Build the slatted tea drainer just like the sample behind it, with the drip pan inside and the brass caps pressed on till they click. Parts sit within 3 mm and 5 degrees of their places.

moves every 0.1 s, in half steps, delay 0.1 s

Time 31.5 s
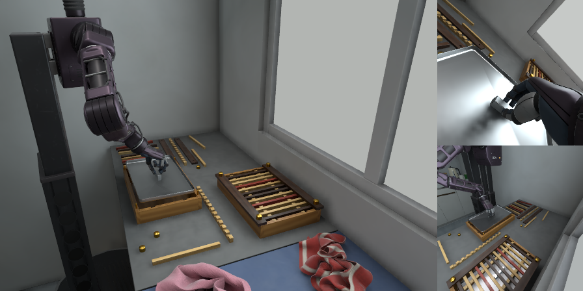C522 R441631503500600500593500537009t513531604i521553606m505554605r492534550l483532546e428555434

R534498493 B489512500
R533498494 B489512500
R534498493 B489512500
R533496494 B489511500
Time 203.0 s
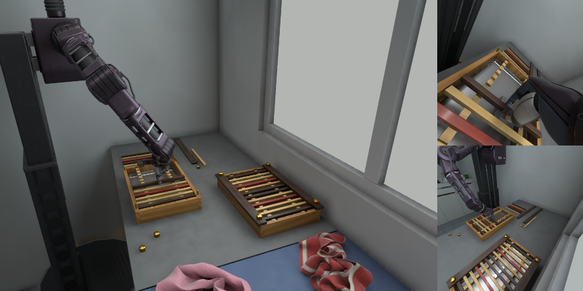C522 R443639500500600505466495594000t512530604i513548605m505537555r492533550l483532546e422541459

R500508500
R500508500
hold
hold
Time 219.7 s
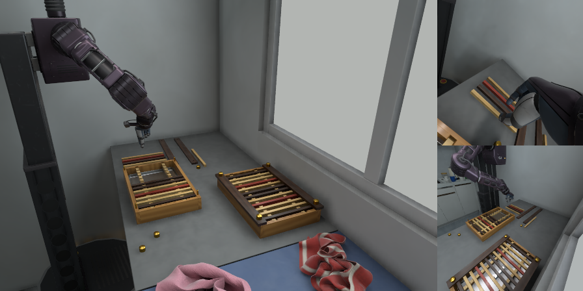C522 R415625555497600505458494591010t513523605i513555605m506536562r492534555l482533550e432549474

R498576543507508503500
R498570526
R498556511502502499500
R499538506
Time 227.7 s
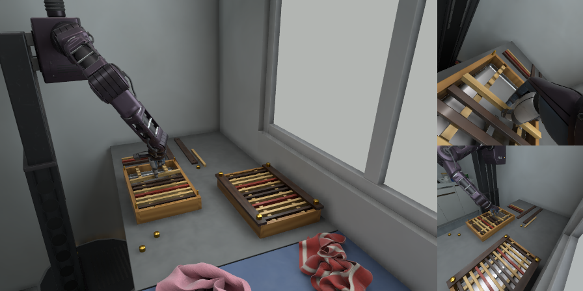C522 R438638511503600504464498593000t512530605i513549605m506537555r492534550l483532546e424541460

R499510506496500505500
R498510504
R500510500
hold
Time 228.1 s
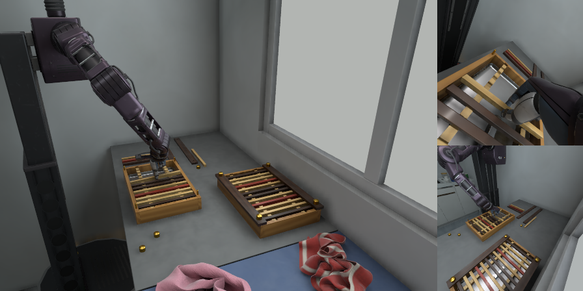C522 R438640512500600502464498593000t512530605i513549605m506537555r492534550l483532546e424543462

R500504503
hold
hold
hold
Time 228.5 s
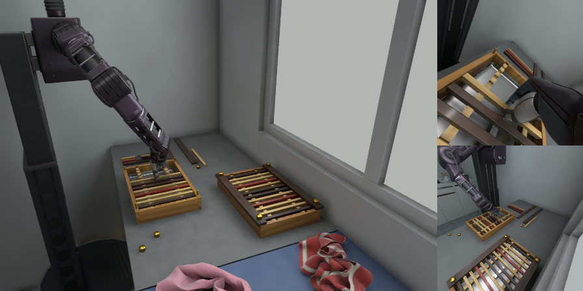C522 R438641512500600502464498593000t513530605i513549605m506537555r492534550l483532546e424544462

Rt501506498i501494498l499500500
Rt500499500i500499500l500500501
Rt500498500i500502500l501500500
Rt500496500i499505500l501500500
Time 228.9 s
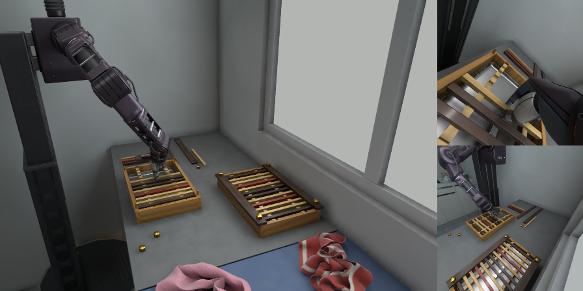C522 R438641512500600502464498593002t512529605i513549606m506537555r492534549l482532546e424543462

Rt500494500i499507500m500500502r500500502l500500501
Rm500501503r500500503
Rt500495500i500503500m500500503
Rt500495500m499501503r499500503l500500501
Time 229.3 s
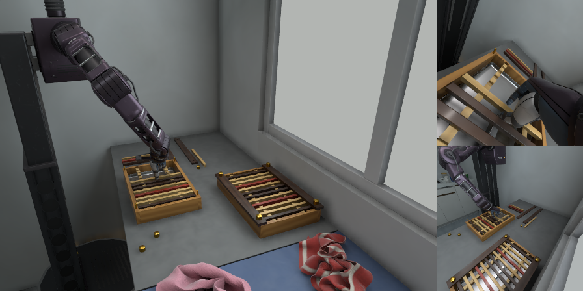C522 R438641512500600502464498593008t512526604i512556606m506537557r492534551l482532547e424544462

Rt500494500r499501503l500500501
Rm500500502l500500501
Rm500500502r500500502l500500501
Rt501493501l500500501
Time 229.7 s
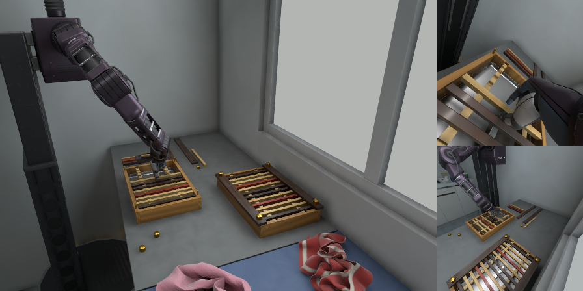C522 R437641512500600502464498593009t512525604i513556605m505537560r491534554l482532548e424544462

R500492497
R500476497m500500501l500500501
R495458511t500493501
R484442533502500499500t499494501l500501501
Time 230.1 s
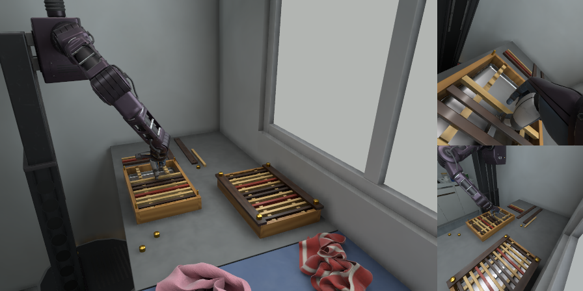C522 R438638511500600501464499593012t513522604i513556605m505537561r492534555l482532549e424542461

R472444561503500500500t499501500m500499501e512468496
R463458583504500502500t500504500e517490510
R459474598e523510525
R455486603504500502500t500503500e526520533
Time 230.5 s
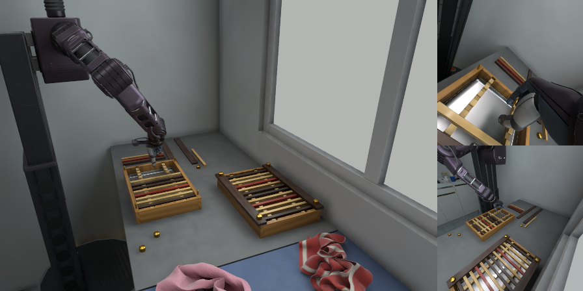C522 R432629524500600503464497593013t513521605i513556605m505536562r492534555l482533550e426536460

R455492603504500502500
R453496604504500502500
R454498601504500502500
R454500601504500502500
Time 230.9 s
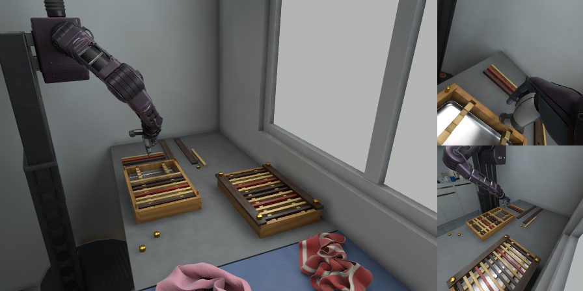C522 R424628544499600506463494593011t513523605i513556605m505536563r492534555l482533550e432542469

R456504597504500502500
R458510593504500502500
R461518586
R463526583503500500500
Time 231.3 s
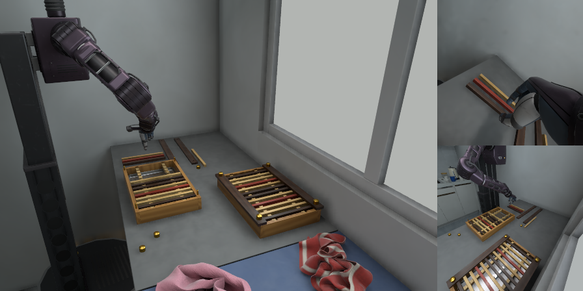C522 R416629563497600508463491593010t513523605i513556605m505536563r492534555l482533550e434553480

R468536569503500500500
R475550554503500500500
R482552537
R489548520
